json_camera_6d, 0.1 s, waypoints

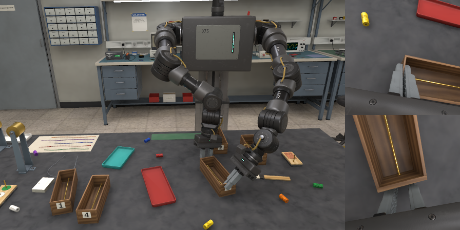R 142 204 1133, -9 97 21, -95 -2 -32, 21. L 198 253 940, -63 77 10, -29 -35 89, 3. Base. Camera 635, -2 -93 -37
{"right": {"position": [0.142, 0.204, 1.133], "rotation": [0.306, 0.226, -0.925, -0.947, -0.024, -0.319], "gripper": 0.021}, "left": {"position": [0.198, 0.253, 0.940], "rotation": [-0.720, -0.535, -0.442, -0.286, -0.352, 0.891], "gripper": 0.003}, "base": [0.000, 0.000, 0.000]}

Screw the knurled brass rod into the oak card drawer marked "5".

{"right": {"position": [0.146, 0.202, 1.131], "rotation": [0.355, 0.226, -0.907, -0.831, -0.369, -0.417], "gripper": 0.021}, "left": {"position": [0.198, 0.252, 0.940], "rotation": [-0.724, -0.532, -0.439, -0.286, -0.346, 0.893], "gripper": 0.000}, "base": [0.000, 0.000, 0.000]}
